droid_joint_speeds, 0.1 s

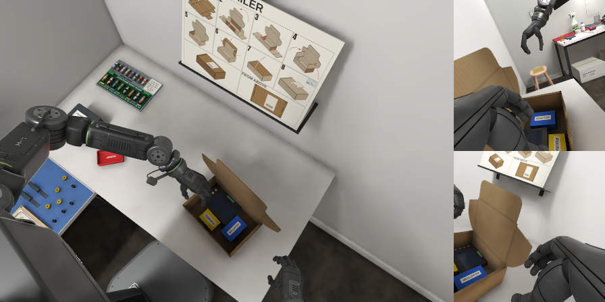R joints -12 58 -13 109 85 -34 -14, 416 -249 216, 0 44 -90, 91 38 18, 36, tips 13 14 105, 17 65 105, 3 62 105, -11 64 103, -23 68 92. L joints 38 46 -74 100 93 -36 -29, 393 60 179, -25 -29 -92, -45 88 -16, 44, tips 13 -11 105, 17 -68 106, 3 -66 105, -11 -66 102, -23 -63 92. Torso joints 917. Base. Camera 321 -158 1112, 26 27 -93, 72 -70 0

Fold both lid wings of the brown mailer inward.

[0.41, -0.34, -0.10, -0.46, 0.22, -0.14, 0.31, 0.66, 0.000, -0.039, 0.002, 0.000, 0.024, 0.002, 0.000, -0.027, 0.000, 0.000, -0.045, 0.000, 0.001, 0.027, 0.005, -0.17, 0.42, 0.23, 0.05, 0.78, 0.33, 0.03, 0.65, 0.000, -0.030, 0.000, 0.000, 0.033, 0.000, 0.000, -0.032, 0.001, 0.000, -0.032, 0.000, -0.003, 0.024, -0.001, -0.003, 0.000, 0.000, 0.00]
